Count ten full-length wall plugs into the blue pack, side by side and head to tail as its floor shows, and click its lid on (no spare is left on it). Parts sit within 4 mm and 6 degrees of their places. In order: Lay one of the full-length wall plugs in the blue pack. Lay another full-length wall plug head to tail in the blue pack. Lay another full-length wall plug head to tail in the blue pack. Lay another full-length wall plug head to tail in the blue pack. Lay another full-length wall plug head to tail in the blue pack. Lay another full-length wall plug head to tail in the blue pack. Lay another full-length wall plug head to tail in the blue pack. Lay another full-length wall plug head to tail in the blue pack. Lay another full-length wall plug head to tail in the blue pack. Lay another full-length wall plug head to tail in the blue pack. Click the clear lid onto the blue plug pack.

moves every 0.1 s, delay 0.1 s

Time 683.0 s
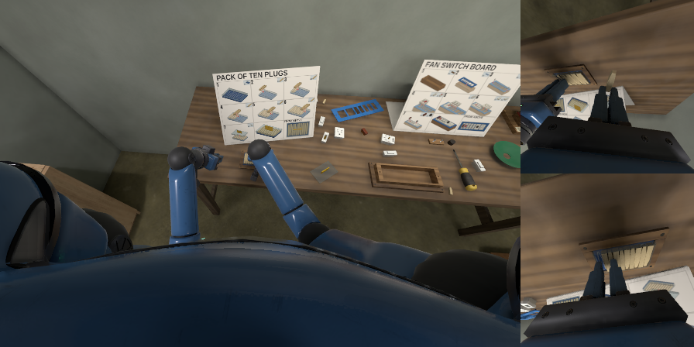C564 R504691361504591541400501508014e542645268 L462675353528582551413500549008e451650247

R513478497498485489500 L516500503500496500500
R520482494497479485500 L519500503501495500500
R525486493497476483500 L520500504501495500500
R527490492496475483500 L520500503500495499500
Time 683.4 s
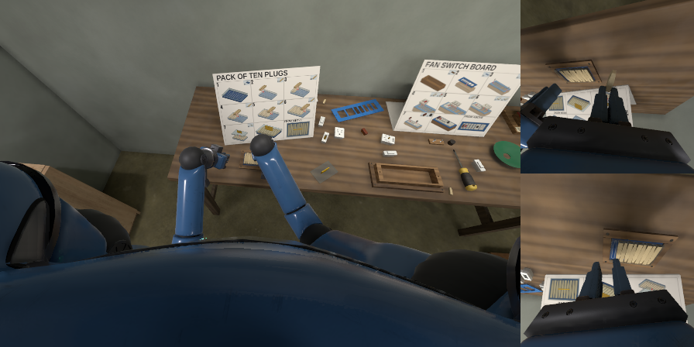C564 R511682359510591540404519481022e542645268 L469675354525581553410500543008e450650247

R528492492495475483500 L520500503500495499500
R529494492494476482500 L520500504501495500500
R529495491493476483500 L520500504501495500500
R529495491493476483500 L520500504500495500500
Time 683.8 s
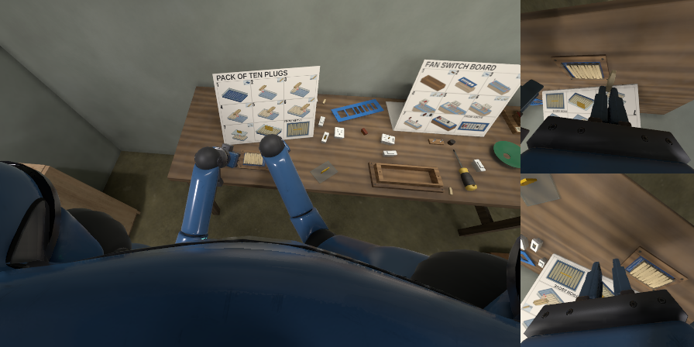C564 R523679356519590538425539446022e546647264 L478675356521581555406500535008e450650248

R529496492493476483500 L520501504500495500500
R529496492492476483500 L520502503500495499500
R529497491491476484500 L520501503501495499500
R529497491490476484500 L520502504501495500500
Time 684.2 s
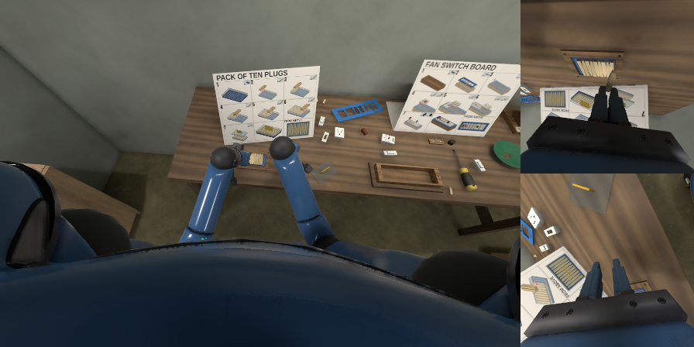C564 R536677352528589536462545419022e549648260 L487676357517581557404500528008e450651252

R529498491490476484500 L519503504500495500500
R529498492490477484500 L519503504500495500500
R529499492489477484500 L519504503500495500500
R529500491488477484500 L519506503500495500500
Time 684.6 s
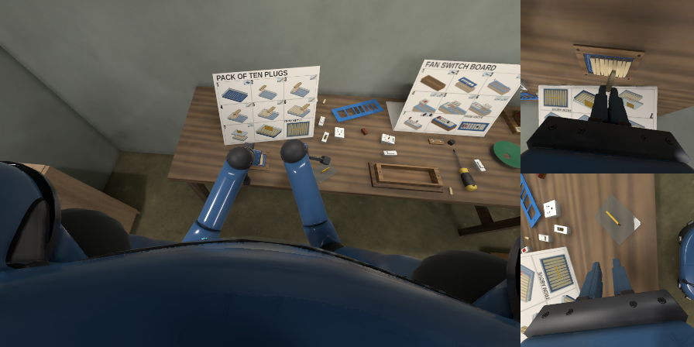C564 R549676348536587534504535406022e552649256 L496677359512580558402500520008e452650256

R528501491487477484500 L519507503501495500500
R527502492487478485500 L517508503501495499500
R524503493489481487500 L514507503500496499500
R519504494491485490500 L510507501500497500500
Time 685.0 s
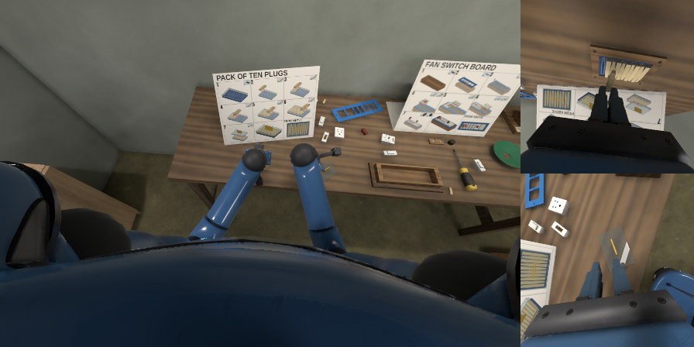C564 R562677345545584532541512410022e554650252 L504681361508580560401500512008e456650260

R512503496493490493500 L506506501500498500500
R506502498496494496500 L503504501500498500500
R503501499 L501502500
hold
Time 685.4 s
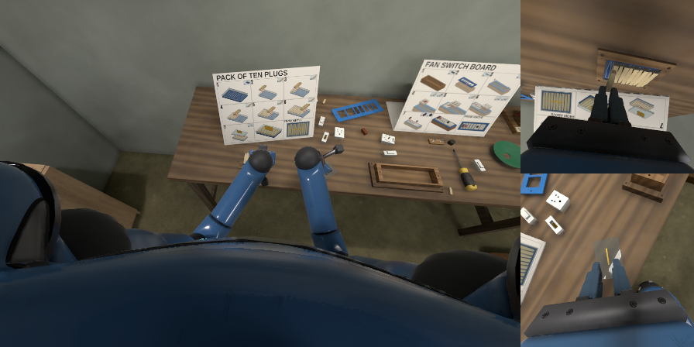C564 R566679343548582531554500416022e555650250 L506683361505580560400500509008e457650262

hold
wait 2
L501503508507500499500
R500501500 L503507515514500499500
R503506502 L503509514515501499500
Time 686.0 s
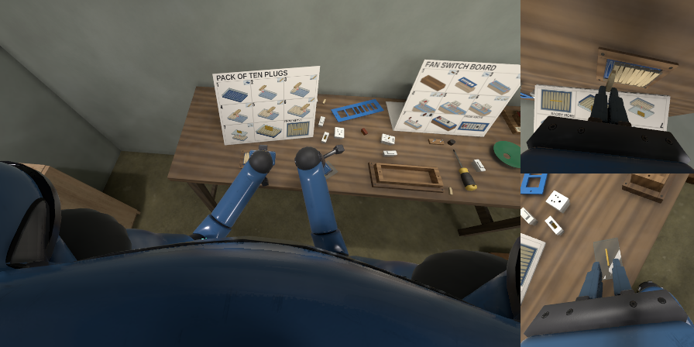C564 R567679343548582531554500416022e556650250 L506684363506577563400500509008e457650261

R506511504500500499500 L502508510512501499500
R508514505 L501509505507500499500
R509516506 L501509500
R510518507 L501506497
